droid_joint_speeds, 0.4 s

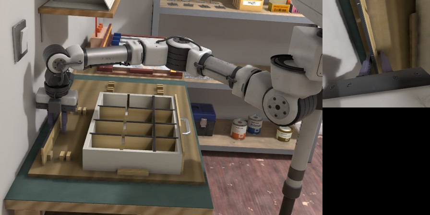R joints 44 96 -93 72 -90 90 -66, 868 -111 31, 5 -12 -99, -100 -7 -4, 25. Torso joints 608. Base. Camera 555 953 602, 1 -91 -41, -100 -4 7

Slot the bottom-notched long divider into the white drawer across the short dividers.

[0.00, 0.00, 0.00, -0.01, 0.00, 0.00, 0.00, 1.00, 0.000, 0.000, 0.000, 0.000]
